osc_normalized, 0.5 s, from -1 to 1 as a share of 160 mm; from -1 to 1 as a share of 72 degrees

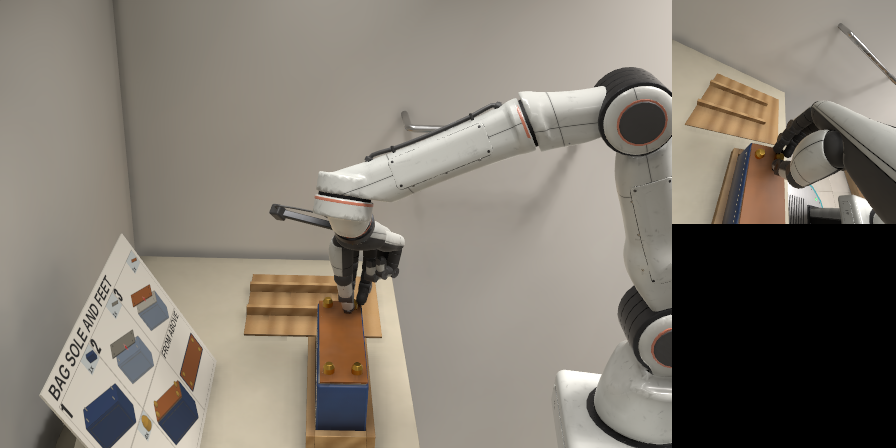R 557 -93 141, 0 0 -100, -19 -98 0, 12, tips 22 51 176, 34 82 178, 9 85 177, -13 57 86, -30 57 77. Base. Camera 431 1059 862, 12 -89 -45, -99 -16 4

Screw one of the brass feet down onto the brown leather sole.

[-0.017, 0.000, -0.001, -0.006, 0.004, 0.694, 0.89, -0.002, 0.026, 0.006, 0.000, -0.033, 0.008, 0.000, -0.022, 0.006, -0.006, 0.000, 0.050, -0.003, -0.006, 0.051, 0.000, 0.000, 0.000]
